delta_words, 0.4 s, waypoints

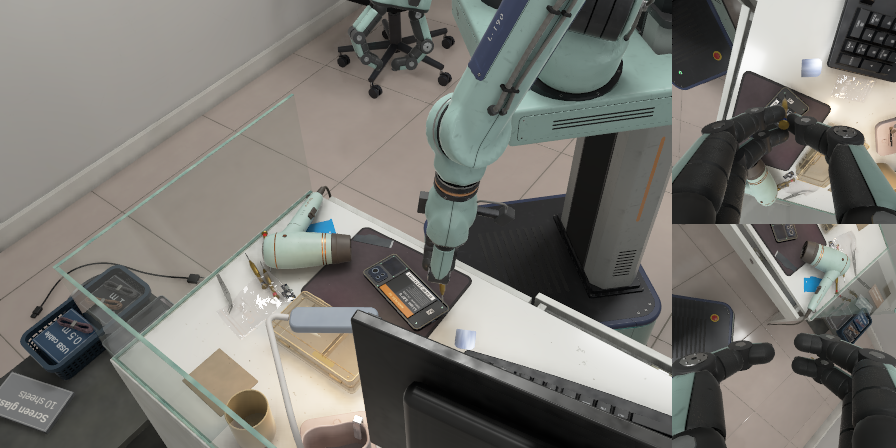R 18 661 1060, -28 91 -32, -94 -33 -11, 20, tips 0 -22 158, 15 20 160, -15 20 160. L 73 771 654, -12 99 6, -21 4 -98, 0, tips 0 12 177, 15 -7 173, -15 -4 174. Camera 886, -8 71 70, 99 11 0

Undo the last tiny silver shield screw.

R right 0 open 1t500500500i500500499m500500500 L down 3 away 1 cw 9t500486494i500516492m500500501
